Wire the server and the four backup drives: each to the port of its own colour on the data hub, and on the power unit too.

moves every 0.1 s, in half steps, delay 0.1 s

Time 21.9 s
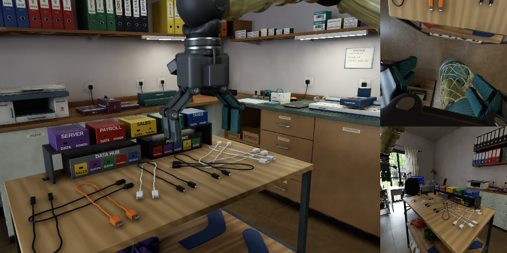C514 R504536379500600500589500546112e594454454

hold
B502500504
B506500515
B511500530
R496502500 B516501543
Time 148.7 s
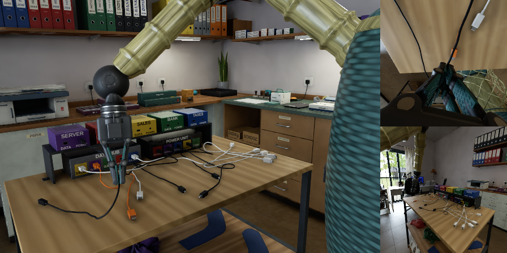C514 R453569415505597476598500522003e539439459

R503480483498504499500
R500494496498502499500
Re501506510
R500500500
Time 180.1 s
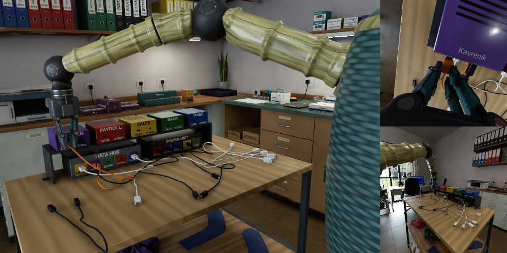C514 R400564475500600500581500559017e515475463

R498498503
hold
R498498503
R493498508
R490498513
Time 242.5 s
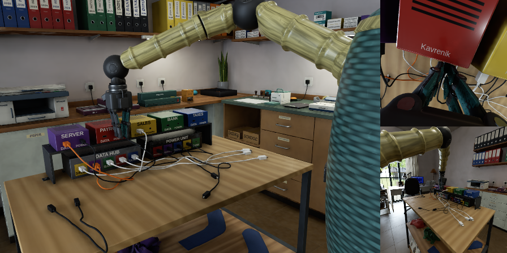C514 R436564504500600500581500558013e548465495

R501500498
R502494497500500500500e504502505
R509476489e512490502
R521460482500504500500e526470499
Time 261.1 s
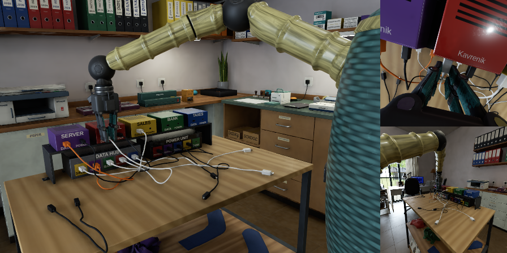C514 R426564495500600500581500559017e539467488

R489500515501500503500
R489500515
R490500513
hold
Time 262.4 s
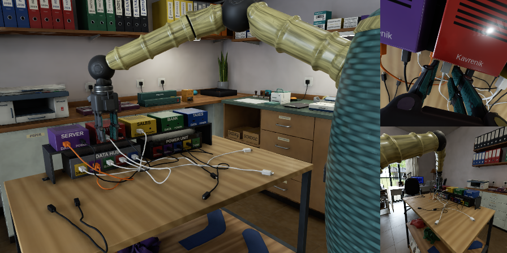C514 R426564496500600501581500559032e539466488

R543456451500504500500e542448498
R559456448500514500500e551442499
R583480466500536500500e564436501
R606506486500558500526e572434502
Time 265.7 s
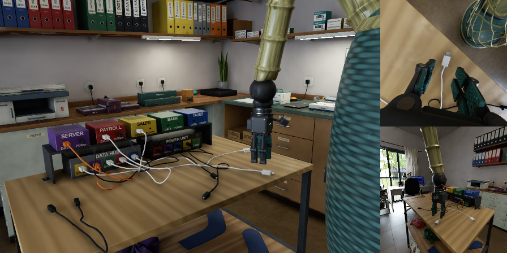C514 R560586489501600499449500414037e578414458

R499530497
R501526498
R500524500
R500520500
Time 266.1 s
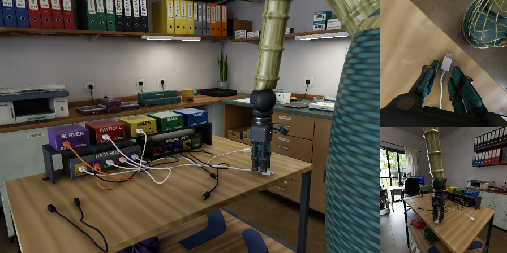C514 R560593489500600500450500414032e574419464

R500512500
hold
hold
R501500498500500500468
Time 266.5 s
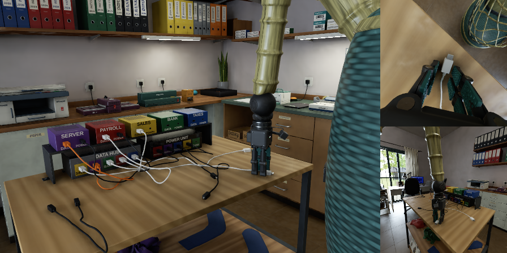C514 R560596489500600500450500414032e572421467

hold
hold
hold
hold
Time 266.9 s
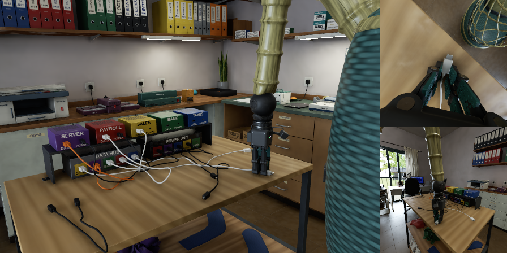C514 R560596489500600500450500414017e573421467

hold
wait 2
R498480499500496500500
R497460501500486500500
R496454503500464500500
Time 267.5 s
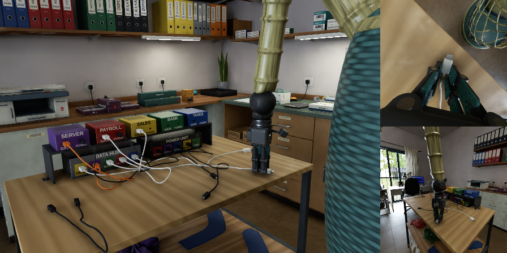C514 R559594490500600500452500412017e573420465

R494460503500442500500
R492470507500430500500
R491478509499424502500
R492482507499424502500e548494517
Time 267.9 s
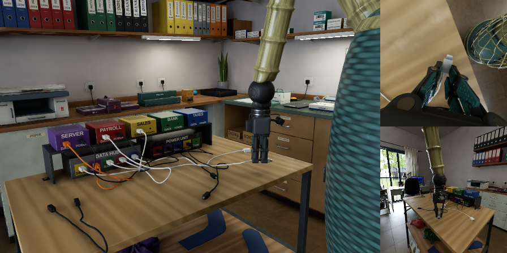C514 R558586491500600500496500400017e581414460

R492482507500424500500e547496519
R492486507500424500500e544498520
R489488508500424500500e545502523
R492488507500424500500e547504526
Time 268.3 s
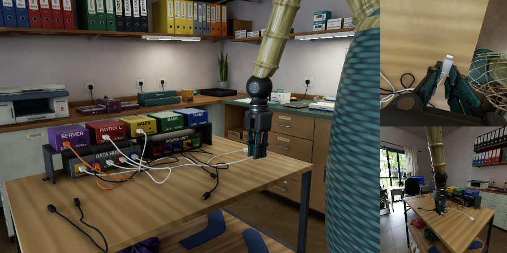C514 R556582492499600500552500415017e591413464

R492488507500424500500e548506529
R492490507500424500500e550510533
R492492507500424500500e554514535
R490492506500424500500e556518538
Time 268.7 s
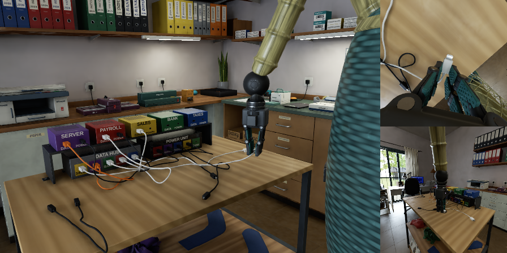C514 R554580494500600500591500459017e602414470

R492490507500424500500
R492490507500424500500
R491492504500424500500
R490492506500422500500e562536549
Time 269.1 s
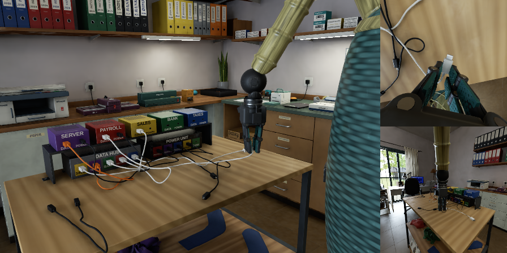C514 R552578496500600500599500517017e614419479

R489492508500422500500
R491490509499424502500
R490490506497424501500e555544545
R488490505500424500500e551546544
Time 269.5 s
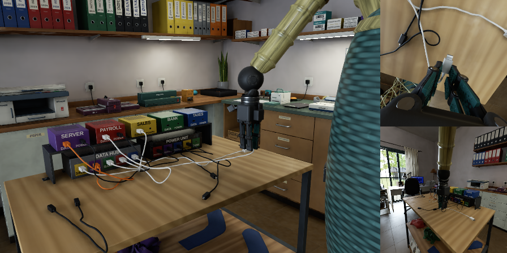C514 R550576498500600500572500569017e628426488

R486490508500424500500e542544540
R486490508500424500500e539544538
R486490508500422500500e535544536
R484488507500422500500e528542532
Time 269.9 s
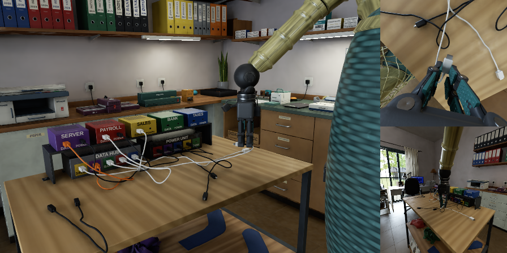C514 R547574499500600500521500598017e638436498

R482486508500424500500e525542530
R478486511500424500500e518540529
R474486513499424502500e512538527
R466480515499424502500e502534524
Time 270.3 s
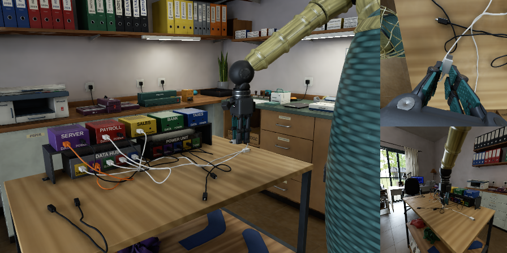C514 R544571501500600500470500595017e643446504

R457476520500434500500e487526523
R441472524500476500500
R429470524500524500500
R429472520502556501500e427462482
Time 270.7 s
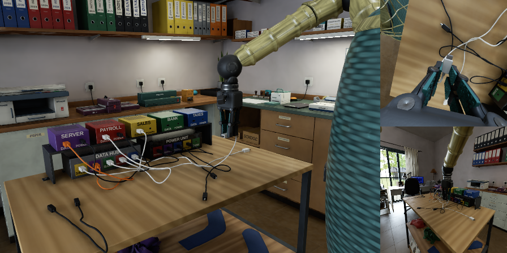C514 R532565507500600499437501578017e639450509

R437476518502572501500e431460475
R441480520502576501500e432460471
R440482521502578501500e427464471
R435484521500578500500
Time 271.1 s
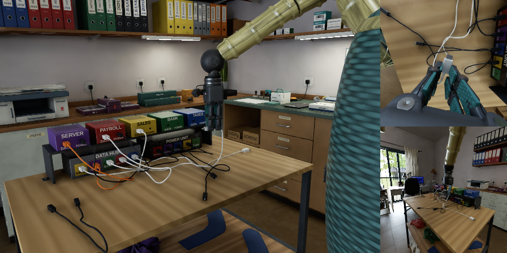C514 R518560512500600500486500599017e623442504

R434486523501576503500
R433492526502576501500
R428496531502576501500e411486471
R423504535502574501500e410498477
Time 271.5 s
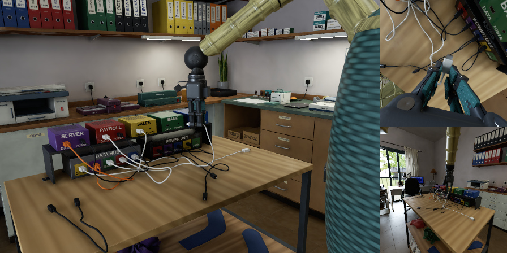C514 R503558517500600500544500590017e604435496

R425510540502568501500
R433516545502550501500
R445522545502532501500
R461526540501516503500
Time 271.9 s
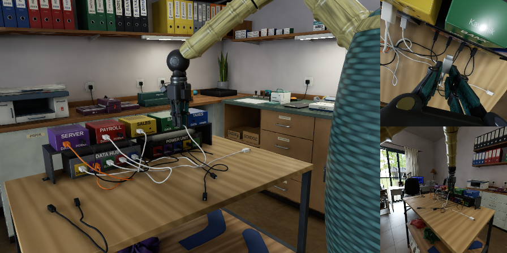C514 R487560526500600501579500562017e584436492

R475524532
R490512517
R498502503
hold
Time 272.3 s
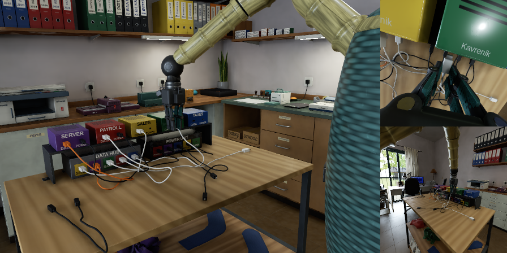C514 R482565532499600501581500558017e577442494

hold
R500500500
hold
hold
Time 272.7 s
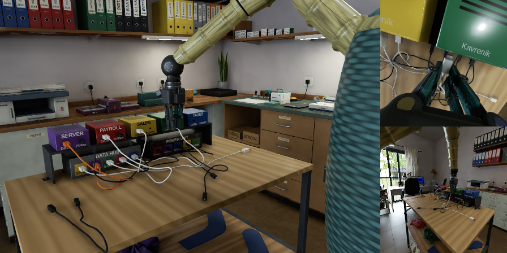C514 R482565532499600501581500559017e577442494

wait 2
R497498505
R497496510
R495496509
R493498508e498510508
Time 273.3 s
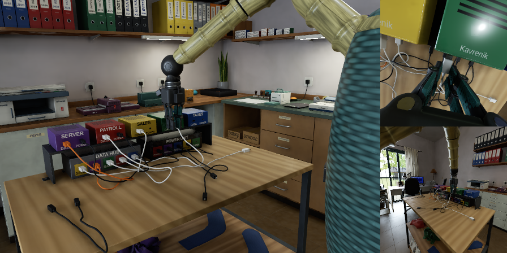C514 R482564533499600501581500559017e577442495

R493500508
R493498508500500500500
hold
hold
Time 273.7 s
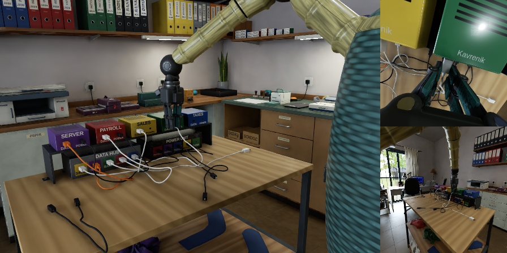C514 R481564535500600500581500559017e576444496

hold
R493500508
R490500513
R488500516
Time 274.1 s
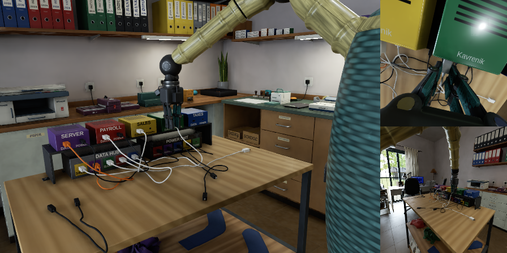C514 R481564535500600500581500559017e576444496

R489500515
R490500513
hold
hold
R494500506
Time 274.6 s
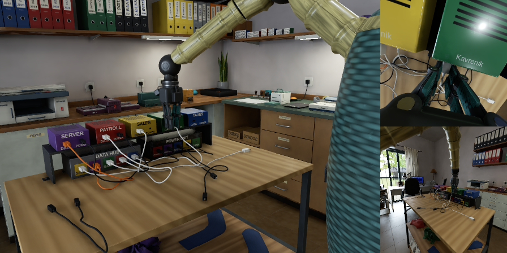C514 R480564536500600500581500559017e575445497

R499500502502500501515
hold
hold
R499500497502500501500
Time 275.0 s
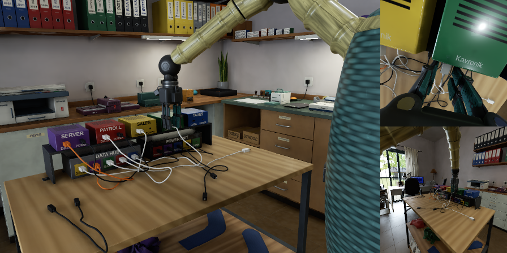C514 R480564536500600500581500559032e576445496

R503494495
R507478488
R511460476
R501452450
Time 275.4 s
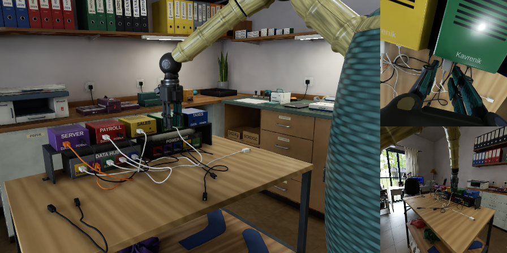C514 R481561535499600500581500559032e577443495

R482454426502502501500e500462463
R458474410e476470457
R441494405502502501500e451480452
R433504403503504502500e441486449
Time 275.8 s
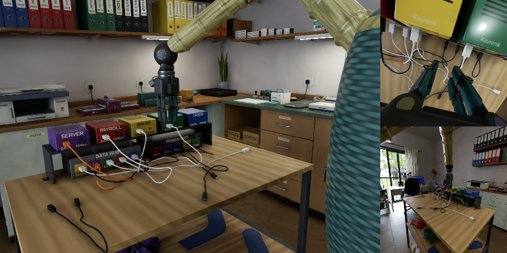C514 R475554518499600502582500558032e576435487

R433504403503504502500
R436502402503502502500
R434500401503502504500
R434502401501504503500e443496445
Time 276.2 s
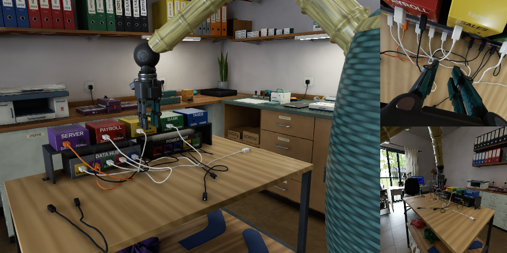C514 R460554496497600505583499556032e562432474

R435502404502504501500e443502445
R435504404503502502500e445502439
R434504401503502504500e445504435
R436504402503504504500e447506436
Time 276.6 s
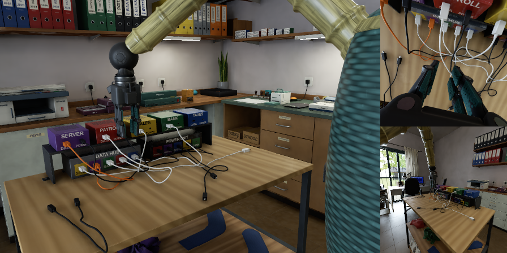C514 R446555475496600507584499554032e549432461

R438512406
R441526412502502501500
R445542419503502502526
R450554426503502504500
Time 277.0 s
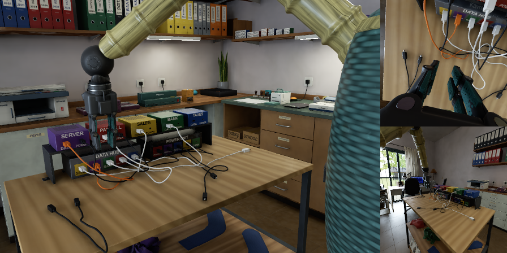C514 R432560454496599509586499552032e536435446

R456564434501502503500e445540460
R462570442501502503500e446546465
R466572446e449546465
R470558456501502503500e460540469
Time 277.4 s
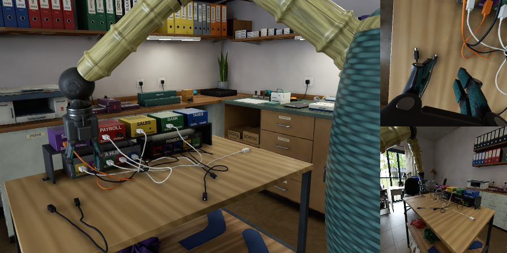C514 R422574440494599510586500550058e523443436

R479540468e472528477
R491522483502500501500e485516489
Re497504498
hold
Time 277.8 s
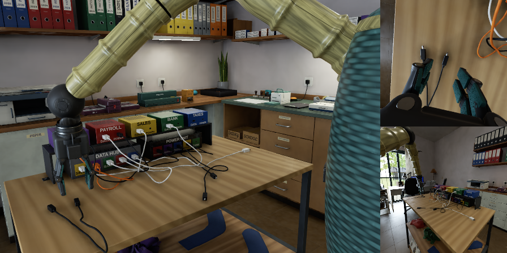C514 R418582434494599512587499550058e516450430

R500498500
hold
hold
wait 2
R500516500500500500469
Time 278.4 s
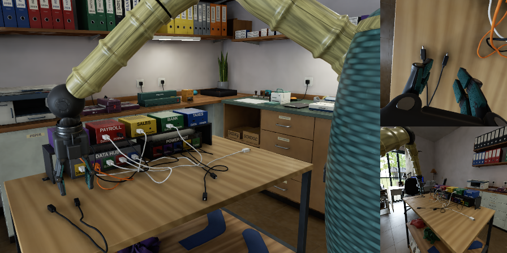C514 R418582434494599512587500550058e516450430

R500532500
R500540500500502500500
R499536502
R500530500
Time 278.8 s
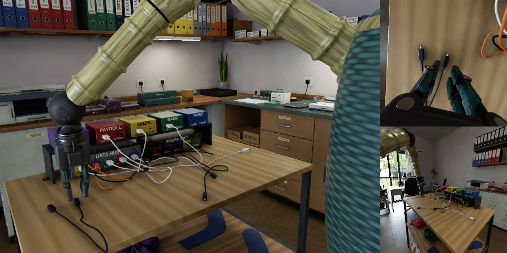C514 R418588434494599511587500549027e514453430

R501526498
R501524498
R500522500
hold
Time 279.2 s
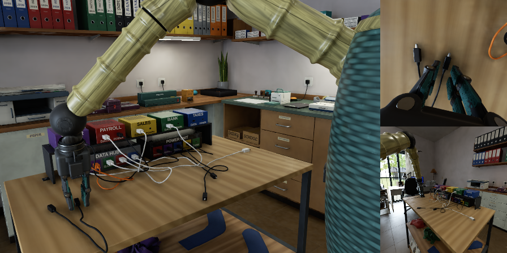C514 R418594434494599511587500549027e512457430

R500504500
hold
R500502500500500500473
hold
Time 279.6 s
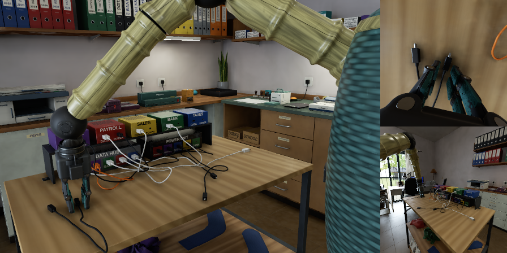C514 R418595434494599511587500549027e511458430

hold
hold
hold
hold
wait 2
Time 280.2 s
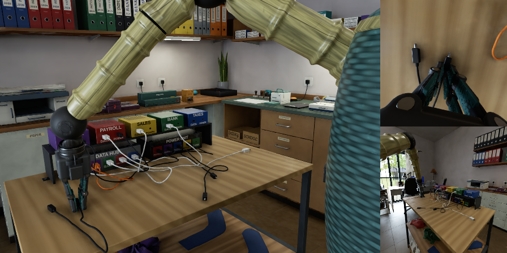C514 R418595434494599511587500549012e511458430

R503478499
R505454498
R518428489500498500500
R533416477500496500500e547434499
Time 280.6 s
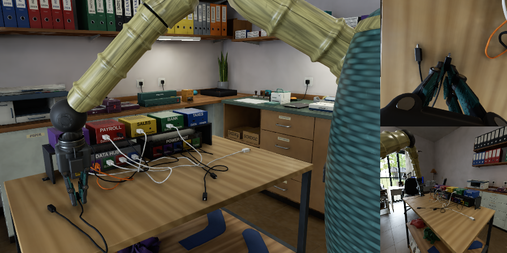C514 R419589434494599512587500549012e513455429

R554414466500494500500
R570422457498490499500
R578424454498490499500
R582426459499492497500
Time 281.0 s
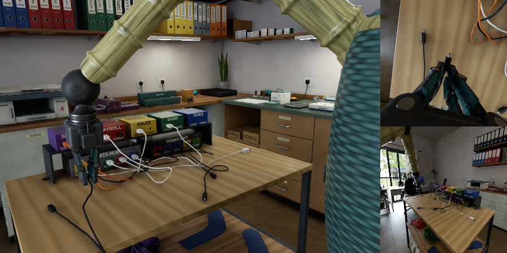C514 R432571426492599511584501554012e525438427

R592434476
R599442491e586432502
R605452508498504499500e588438510
R608460524498508499500e590444511
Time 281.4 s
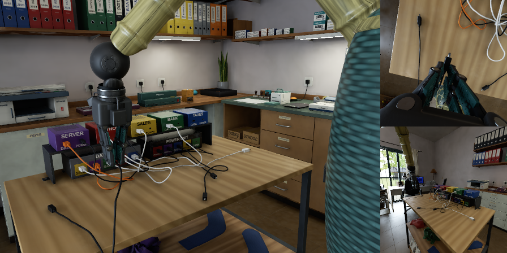C514 R452557422492599511583500556012e543421424

R609466531499510497500e589450513
R610468532501510498500e590454511
R609466534501510498500
R609466534499510497500
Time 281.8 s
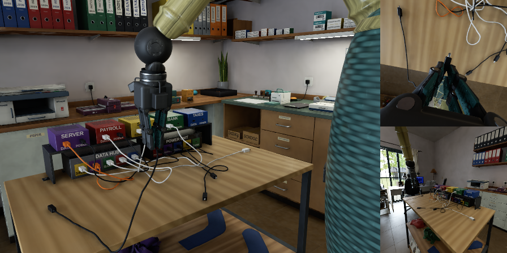C514 R477549428492599511586501550012e564409426

R608470537499508497500
R605476545501508498500
R603484553501506498500e593480522
R598490562501504498500e587486533
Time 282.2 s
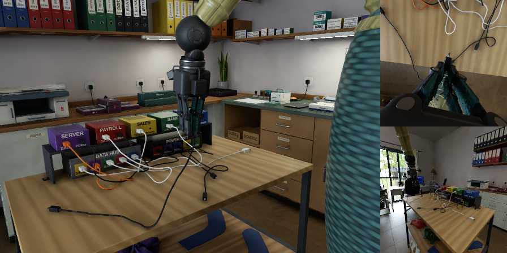C514 R500543437493599512589501545012e586401427

R585498566e576494536
R573502562499502497500e573506566
R565504557e580520599
R558506556e582532615
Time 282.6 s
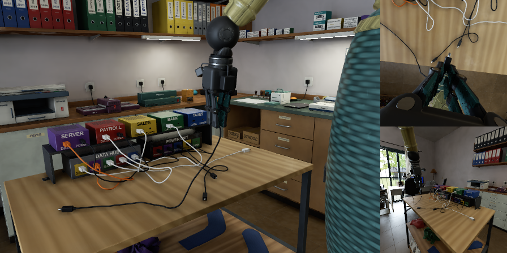C514 R518543450494599511590501544012e605400438

R556506552e585544619
R552504547e589556619
R547504542e588564613
R545504543e584572609
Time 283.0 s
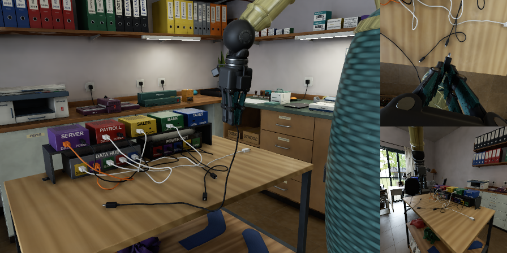C514 R530544461494599511590501544012e625410464

R543504542e586584605
R542504540e586596601
R540504539e583606597
R540504539e581614589
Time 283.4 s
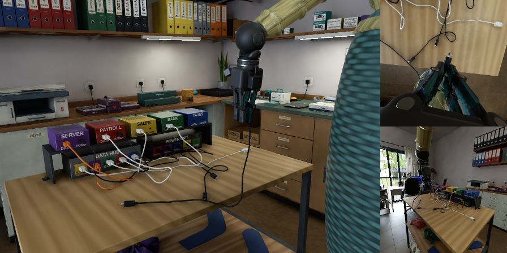C514 R540544470494599511590501544012e644428487

R540504539e577622580
R541504537e573628571
R541504537e568634563
R540504539e564638554
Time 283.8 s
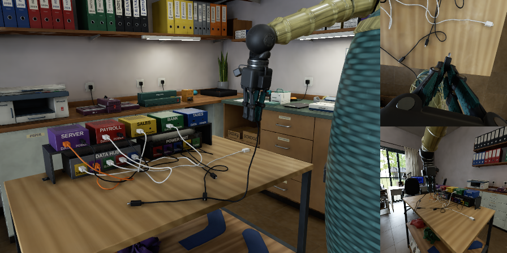C514 R549545478494599511590501544012e662455505

R540504539501500498500e556638543
R540504539e550638533
R542506544e548642525
R543508549501500498500e546648516
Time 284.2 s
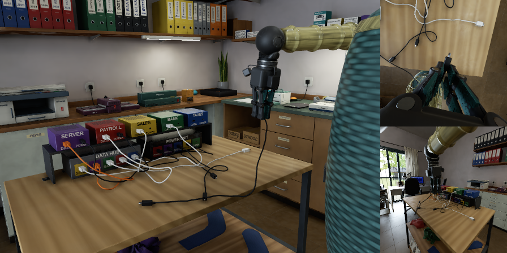C514 R559546487494599511590501544012e676487515

R545510555e537648507
R528518561501498498500e522612501
R498530570501494498500
R471538573504492497500
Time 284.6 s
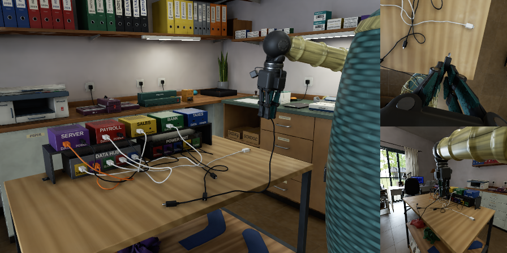C514 R566549500493599510589501545012e684518517

R444542572503492499500
R425546568502490501500e451410514
R416548568502490501500e436404517
R415552570502490501500e426414518
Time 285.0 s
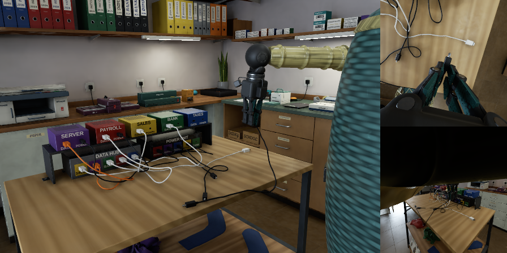C514 R553558515494599511586500552012e678507518

R418552569501490503500e415428517
R419552567501492503500e415442517
R420554565501494503500e408456517
R422556566502496501500
